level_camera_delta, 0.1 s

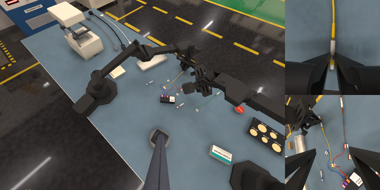R 284 504 360, -3 81 58, 37 55 -75, 56. L 312 636 552, 17 98 -3, -63 13 76, 8. Camera 649, 0 88 47, 100 0 0

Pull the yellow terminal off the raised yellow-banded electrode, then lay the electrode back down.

R500500500500500500500 L501500500500500500494
